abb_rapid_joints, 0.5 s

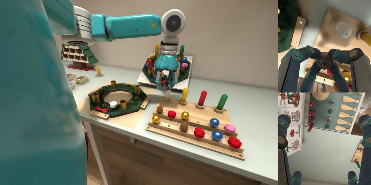R joints 101 56 -73 74 -74 104 133, 521 -255 407, 0 0 -100, 0 100 0, 126, tips 0 -73 123, 72 0 123, 0 72 123, -72 0 123. L joints 35 59 -36 102 -112 95 51, 433 366 96, 0 0 -100, 98 22 0, 21, tips 0 17 122, 18 0 122, 0 -18 122, -17 0 122. Torso joints 554. Base. Head 57 31. Camera 126 75 314, 47 72 -51, 83 -55 0
T_ROB_R: MoveAbsJ [100.9,55.6,-72.5,74.4,-74.1,104.2,132.6], vmax, fine, tool0;
T_ROB_R: g_MoveTo 126.1;
T_ROB_R: Set_thumb [0.0,-72.6,123.2];
T_ROB_R: Set_index [72.4,0.0,123.3];
T_ROB_R: Set_middle [0.0,72.4,123.3];
T_ROB_R: Set_ring [-72.4,0.0,123.3];
T_ROB_L: MoveAbsJ [35.0,59.1,-36.0,102.0,-112.2,95.1,51.1], vmax, fine, tool0;
T_ROB_L: g_MoveTo 21.5;
T_ROB_L: Set_thumb [0.0,17.3,122.2];
T_ROB_L: Set_index [17.8,0.0,122.1];
T_ROB_L: Set_middle [0.0,-17.6,122.5];
T_ROB_L: Set_ring [-17.2,0.0,122.5];
Set_torso [554.2];
Set_base [0.0,0.0,0.0];
Set_head [56.6,30.9];

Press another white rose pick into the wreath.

T_ROB_R: MoveAbsJ [100.8,55.6,-72.5,74.5,-74.1,104.1,132.6], vmax, fine, tool0;
T_ROB_R: Set_thumb [0.0,-72.5,123.2];
T_ROB_R: Set_index [72.3,0.0,123.3];
T_ROB_R: Set_middle [0.0,72.3,123.3];
T_ROB_L: MoveAbsJ [24.6,71.2,-27.2,93.5,-106.0,88.7,51.2], vmax, fine, tool0;
T_ROB_L: g_MoveTo 6.9;
T_ROB_L: Set_thumb [0.0,6.0,116.3];
T_ROB_L: Set_index [2.3,0.0,114.4];
T_ROB_L: Set_middle [0.0,-0.2,113.4];
T_ROB_L: Set_ring [-0.1,0.0,113.3];
